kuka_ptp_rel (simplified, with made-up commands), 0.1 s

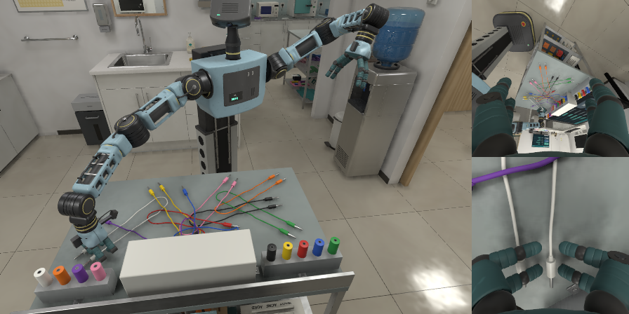R joints 21 72 -19 37 78 -78 -64, 316 -726 -1, 0 0 -100, 95 31 0, 20, tips 19 -18 109, 19 18 109, -19 18 109, -19 -18 109. L joints 147 52 -124 87 -37 93 31, 452 226 406, -1 -40 -91, 100 -3 0, 112, tips 19 66 131, 19 -66 131, -19 -66 131, -19 66 131. Torso joints 728. Base. Camera 991 -684 734, -66 49 -57, 60 80 -1

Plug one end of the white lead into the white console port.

R: PTP_REL {A1 0.27, A2 -0.26, A3 -0.10, A4 -0.39, A5 -0.21, A6 0.11, A7 -0.19}
R: GRIP(20.2)
L: PTP_REL {A1 -0.03, A2 -0.09, A3 0.01, A4 -0.04, A5 0.02, A6 -0.02, A7 0.02}
